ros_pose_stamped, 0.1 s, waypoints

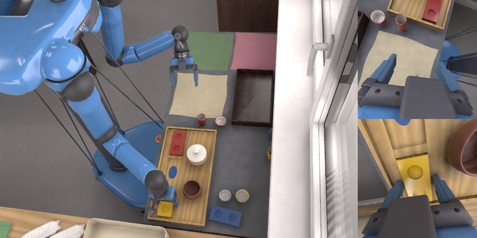R 308 -389 26, 0 0 -100, 100 -1 0, 72. L 319 131 125, 7 -57 -82, -99 -12 0, 94. Base. Camera 649 -856 1479, -20 50 -84, 98 16 -14
right_pose: {position: {x: 0.3083, y: -0.3890, z: 0.0260}, orientation: {x: 0.710, y: 0.704, z: 0.000, w: 0.001}}
right_gripper: {position: 0.0718}
left_pose: {position: {x: 0.3185, y: 0.1308, z: 0.1249}, orientation: {x: 0.713, y: -0.633, z: 0.226, w: 0.200}}
left_gripper: {position: 0.0940}
base: {forward: 0.0000, left: 0.0000, turn_left: 0.000}

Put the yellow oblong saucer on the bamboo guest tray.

right_pose: {position: {x: 0.3081, y: -0.3891, z: 0.0258}, orientation: {x: 0.712, y: 0.702, z: 0.002, w: 0.001}}
right_gripper: {position: 0.0659}
left_pose: {position: {x: 0.3191, y: 0.1303, z: 0.1254}, orientation: {x: 0.713, y: -0.633, z: 0.226, w: 0.200}}
base: {forward: 0.0003, left: 0.0003, turn_left: 0.000}
